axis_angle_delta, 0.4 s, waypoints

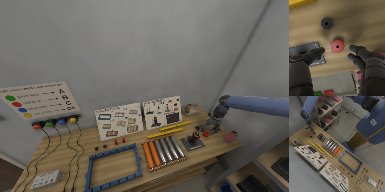R 646 -649 83, 1 0 -100, -8 -100 0, 72, tips 0 -48 176, 15 46 177, -15 46 178. Base. Camera 143 -17 882, 81 -5 -58, -7 -100 -1

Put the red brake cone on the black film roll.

position: 0.0 -0.1 -1.3; rotation: -0.17 -0.35 -0.92 0.1; gripper: 6.7; thumb: 0.0 0.3 0.0; index: 0.0 -0.2 0.0; middle: 0.0 -0.2 0.0
base: 0.0 0.0 0.0
